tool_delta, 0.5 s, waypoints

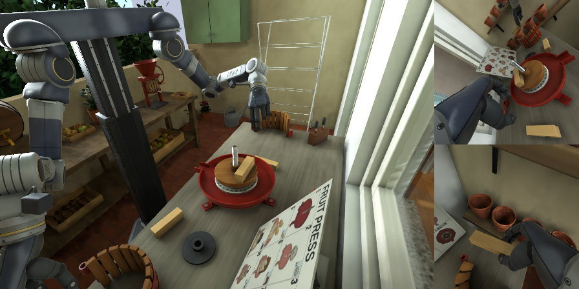R -295 392 147, 40 92 1, -36 17 -92, 23, tips 15 28 124, 24 66 125, 7 67 125, -10 42 56, -22 41 51. L 125 360 693, 12 96 -26, 26 22 94, 38, tips 15 -20 124, 24 -73 126, 6 -74 126, -10 -40 66, -21 -39 60. Base. Camera 563, -4 53 85, 100 8 0

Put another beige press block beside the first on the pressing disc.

R545438413507496482485t501519495i499492498m499489496r500500500l501499501 L500527503507490532502t500501500i500499500m500499500r500500500l500500500
